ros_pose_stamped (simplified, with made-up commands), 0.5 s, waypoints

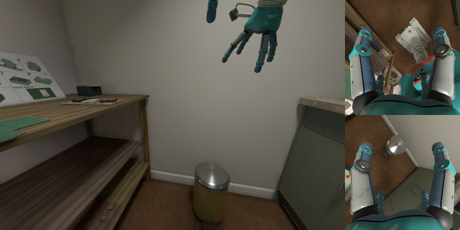R 588 -248 190, 49 -3 -87, -4 -100 1, 126, tips 0 -73 123, 72 0 123, 0 72 123, -72 0 123. L 349 -70 235, 0 0 -100, 0 -100 0, 126, tips 0 73 123, 73 0 123, 0 -73 123, -73 0 123. Base. Head 0 17. Camera 171 0 125, 96 0 -30, 0 -100 0
right_pose: {position: {x: 0.5879, y: -0.2478, z: 0.1895}, orientation: {x: 0.968, y: -0.017, z: 0.251, w: 0.009}}
right_gripper: {position: 0.1261}
right_thumb: {thumb_x: 0.0000, thumb_y: -0.0726, thumb_z: 0.1232}
right_index: {index_x: 0.0724, index_y: 0.0000, index_z: 0.1233}
right_middle: {middle_x: 0.0000, middle_y: 0.0724, middle_z: 0.1233}
right_ring: {ring_x: -0.0724, ring_y: 0.0000, ring_z: 0.1233}
left_pose: {position: {x: 0.3486, y: -0.0700, z: 0.2351}, orientation: {x: 1.000, y: 0.000, z: -0.001, w: 0.000}}
left_gripper: {position: 0.1261}
left_thumb: {thumb_x: 0.0000, thumb_y: 0.0727, thumb_z: 0.1231}
left_index: {index_x: 0.0728, index_y: 0.0000, index_z: 0.1231}
left_middle: {middle_x: 0.0000, middle_y: -0.0728, middle_z: 0.1231}
left_ring: {ring_x: -0.0728, ring_y: 0.0000, ring_z: 0.1231}
base: {forward: 0.0000, left: 0.0000, turn_left: 0.000}
head: {pan: -0.001, tilt: 0.300}

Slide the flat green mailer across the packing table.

right_pose: {position: {x: 0.5871, y: -0.2478, z: 0.1898}, orientation: {x: 0.968, y: -0.021, z: 0.252, w: 0.010}}
right_ring: {ring_x: -0.0723, ring_y: 0.0000, ring_z: 0.1233}
left_pose: {position: {x: 0.3482, y: -0.0709, z: 0.2351}, orientation: {x: 1.000, y: 0.000, z: 0.000, w: 0.000}}
base: {forward: 0.1395, left: 0.0000, turn_left: -0.003}
